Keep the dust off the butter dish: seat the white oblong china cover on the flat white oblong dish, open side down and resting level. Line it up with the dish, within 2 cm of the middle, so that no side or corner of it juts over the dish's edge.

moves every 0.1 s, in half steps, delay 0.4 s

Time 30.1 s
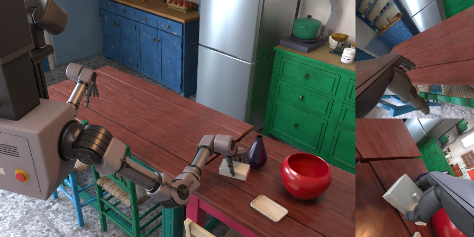C532 R570758558524597489542500591068t515509625i525593627m505592625r485591621l464587610e501719475 L390721650497600497482497402096t515512623i526395624m505394625r484394622l460398603e371708558

R568514422500528500500
R561520431499522498500
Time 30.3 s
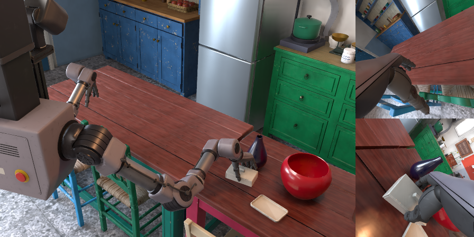C532 R578759549522597486554500584068t515509625i525593627m505592625r485591621l464587610e504716471 L390721650497600498482497402096t515512623i526395624m505394625r484394622l460398603e371708558

R548524443499514498500i500487501
R534526459500508500500i500487501
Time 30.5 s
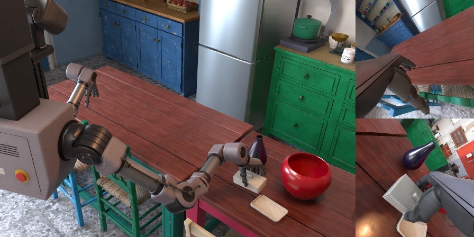C532 R585759540520597484564500577068t515509625i525593627m505592625r485591621l464587610e506714468 L390721650497600498482497402096t515512623i526395624m505394625r484394622l460398603e371708558

R524522473i500487501
R516516484i500487501
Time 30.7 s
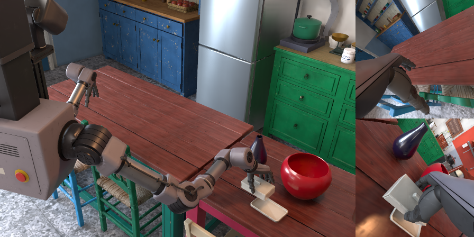C532 R592761532518597482571500570068t515509625i525593627m505592625r485591621l464587610e508712467 L390721650497600498482497402096t515512623i526395624m505394625r484394622l460398603e371708558

R508508491i500487501
Ri500487501
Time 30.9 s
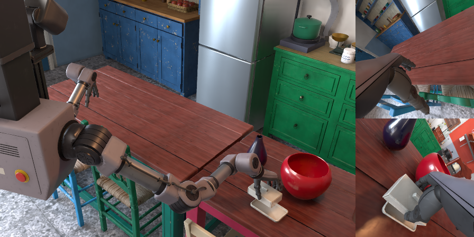C532 R597764526518597481574500567068t515509625i525593627m505592625r485591621l463587610e508711467 L390721650497600498482497402096t515512623i526395624m505394625r484394622l460398603e371708558

R500500500i500487501
Ri500487501r500494500
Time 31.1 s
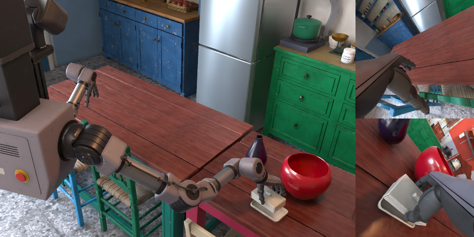C532 R599767523517597481575500566068t515509625i525593627m505592625r485591621l463587610e508711468 L390721650497600498482497402096t515512623i526395624m505394625r484394622l460398603e371708558

Ri500487501
R502500499t502532495i500487502
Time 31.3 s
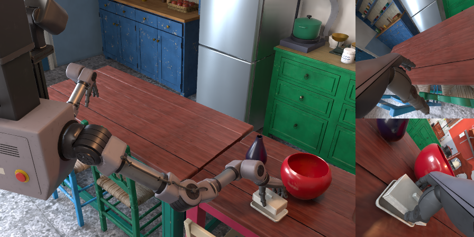C532 R600767523517597481575500566068t515509625i525593627m505592625r485591621l463588610e508711467 L390721650497600498482497402096t515512623i526395624m505394625r484394622l460398603e371708558

R503504497499496503500i500487502
R503508497499494504500i500486501
R505510496500492506500t502534494i500486501
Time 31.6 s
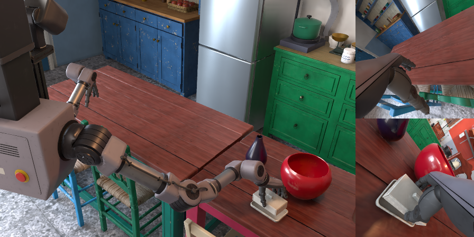C532 R600767523517597481575500566068t515509625i525593627m505592625r485591621l463588609e508711468 L390721650497600498482497402096t515512623i526395624m505394625r484394622l460398603e371708558

R504512499501492508500i500486501r500495501
R502514499500494506500i500486501r500495501
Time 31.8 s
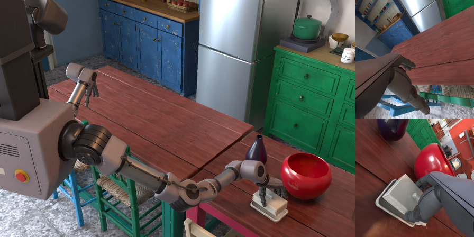C532 R600768522517597481574501567069t515509625i525593627m505592625r485591621l463588609e508711468 L390721650497600498482497402096t515512623i526395624m505394625r484394622l460398603e371708558

R500516500i500486501r500494500
R500516500i500487501r500494500
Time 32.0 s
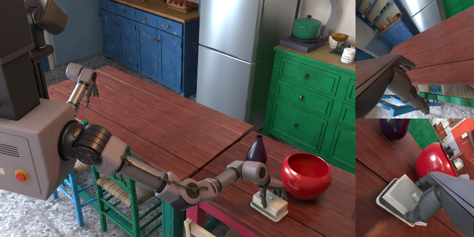C532 R600769522515597481572502569068t515509625i525593627m505591625r485591621l463588609e509710469 L390721650497600498482497402096t515512623i526395624m505394625r484394622l460398603e371708558

R500514500t503535494i500487501r500494500
Ri500487501r500494500
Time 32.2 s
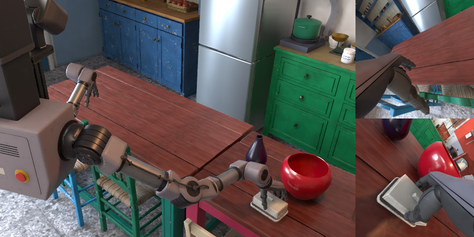C532 R600771522513597482570504571068t515509625i525593627m505592625r485591622l463588609e509710471 L390721650497600498482497402096t515512623i526395624m505394625r484394622l460398603e371708558

Ri500487501r500494500
Ri500487501r500494500
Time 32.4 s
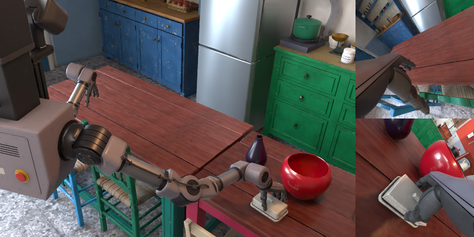C532 R600773522513597482570504571068t515509625i525593627m505592625r485591622l463588609e509710473 L390721650497600498482497402096t515512623i526395624m505394625r484394622l460398603e371708558

R500502500i500487501m499488500r500494500
Ri500487501r500494500
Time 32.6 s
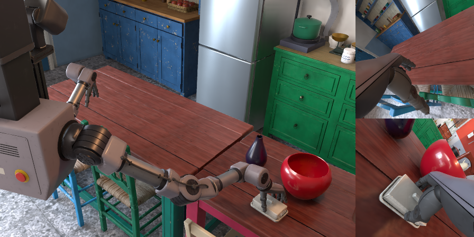C532 R600774522513597482570504571068t515509625i525593627m505591625r485591622l463588609e509710473 L390721650497600498482497402096t515512623i526395624m505394625r484394622l460398603e371708558

Ri501487501r500495500
R499504498t502527497i500490501m500491500r500496500
Rt501509500i500497501m500497500r500499500l500501500
Rt500499500i500501500m500501500r500501500
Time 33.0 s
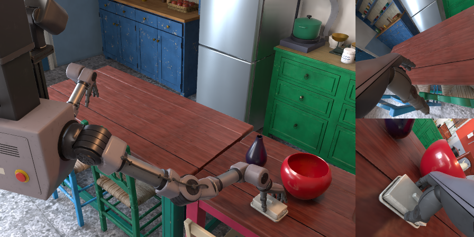C532 R600774522513597482570504571069t515508625i525593627m505591626r485591622l463589609e508710473 L390721650497600498482497402096t515512623i526395624m505394625r484394622l460398603e371708558

hold
Rm500501500r500501500l500501500
Rt500501500i500501500m500501500r500501500
Rt500498500i500503500m500503500r500503500l499503499
Rt500492500i501507499m500506500r499506500l499506498
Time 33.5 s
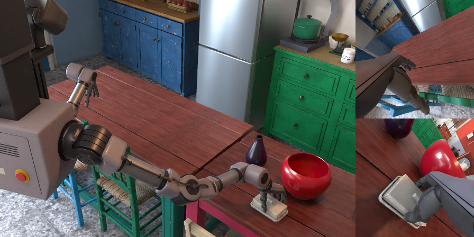C532 R601774522513597482570504571072t515506625i525594627m505592625r485591622l463589609e508710473 L390721650497600498482497402096t515512623i526395624m505394625r484394622l460398603e371708558

Rt500488499i501508498m500506500l499506497
Rt500492499i501508497m500503500
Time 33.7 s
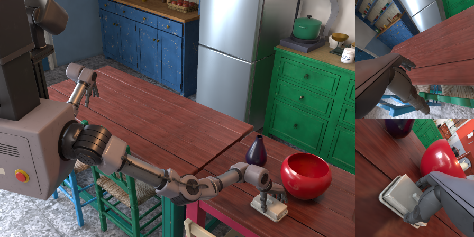C532 R600774522513597482570504571073t515506625i525595627m505593625r485592622l463589609e508710473 L390721650497600498482497402096t515512623i526395624m505394625r484394622l460398603e371708558

R500498500t500494500i500504499m500502500r500503500l499505498
R501490502t500494500m500505500r499506500l499506497
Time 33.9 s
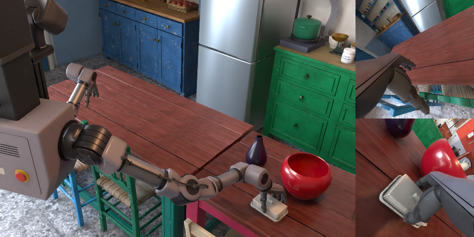C532 R600774522513597482570504571080t515503625i525599626m505596626r485595622l462592608e508710474 L390721650497600498482497402096t515512623i526395624m505394625r484394622l460398603e371708558

R500480500t500495499m500505500r499506500l499507497
R499462498
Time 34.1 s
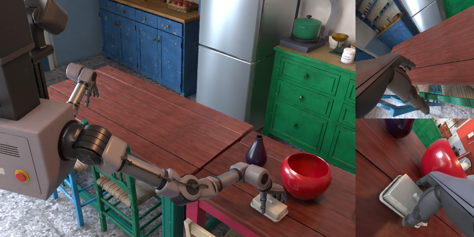C532 R600774522513597482570504571091t515495624i526604625m505599626r485598622l462593608e508710474 L390721650497600498482497402096t515512623i526395624m505394625r484394622l460398603e371708558

R499444498l499504498
R495434491
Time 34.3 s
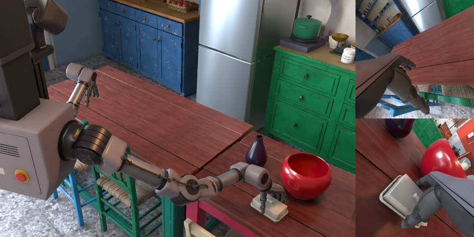C532 R600773522513597482570504571096t515492624i526605625m505601626r484601622l462596606e509710473 L390721650497600498482497402096t515512623i526395624m505394625r484394622l460398603e371708558

R489430487
R485440482
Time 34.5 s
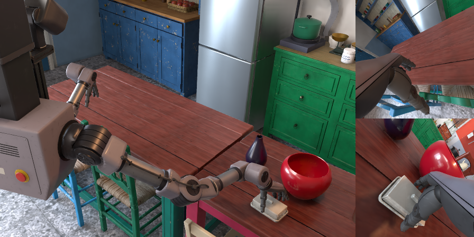C532 R600770522513597482570504571096t515489624i526606624m505604626r484604622l461599605e509709470 L390721650497600498482497402096t515512623i526395624m505394625r484394622l460398603e371708558

R483456482
R485472488
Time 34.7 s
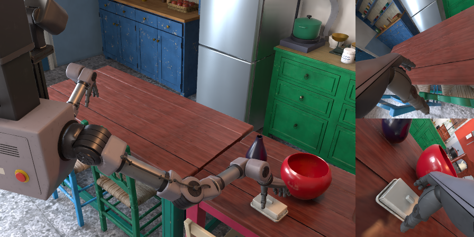C532 R600762521513597482570504571096t515489623i526606624m505604626r484604622l461600604e511707465 L390721651497600498482497402096t515512623i526395624m505394625r484394622l460398603e371708558

R491482492
R497492497
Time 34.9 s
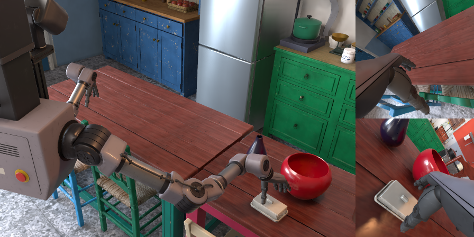C532 R598756519513597481570504571096t515489623i526606624m505604626r484604622l461601604e514702457 L390721650497600497482497402096t515512623i526395624m505394625r484394622l460398603e371708558

hold
Ri500499501
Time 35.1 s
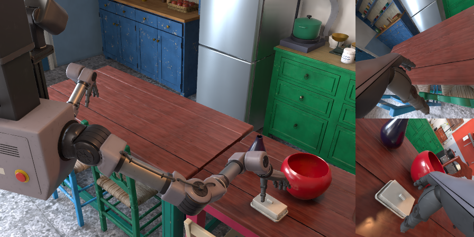C532 R596752518513597481570504571096t515489623i526606624m505604626r484604622l461601604e515697452 L390721650497600497482497402096t515512623i526395624m505394625r484394622l460398603e371708558

hold
hold
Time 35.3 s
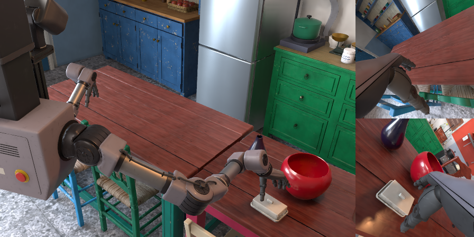C532 R596751517513597482570504571096t515489623i526606624m505604626r484604622l461601604e516695450 L390721650497600498482497402096t515512623i526395624m505394625r484394622l460398603e371708558

hold
hold
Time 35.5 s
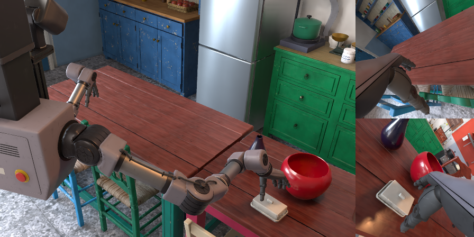C532 R596751517513597482570504571096t515489623i526606624m505604626r484604622l461601604e516695450 L390721650497600498482497402096t515512623i526395624m505394625r484394622l460398603e371708558

hold
hold
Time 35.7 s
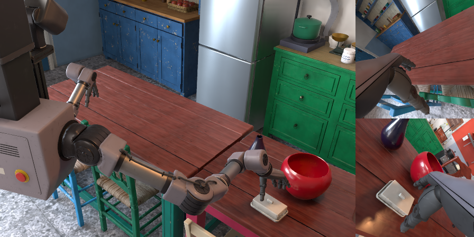C532 R596751517513597482570504571096t515489623i526603625m505604626r484604622l461601604e516695450 L390721650497600498482497402096t515512623i526395624m505394625r484394622l460398603e371708558

hold
hold
